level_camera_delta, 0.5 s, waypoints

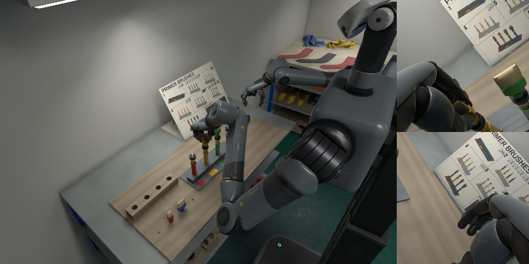R 237 702 1087, 0 100 1, -96 0 27, 55, tips 16 10 124, 27 82 124, 6 82 124, -13 40 67. L -12 685 803, -1 100 2, 75 2 -66, 7, tips 17 -34 123, 24 -58 125, 6 -58 124, -14 -43 56. Camera 875, -4 63 78, 100 6 0

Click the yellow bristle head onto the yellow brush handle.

R501499500500500500499t500501500i500500500m500500500r500500500 L501498500500500500493t504472488i499516493m500514493r500501500
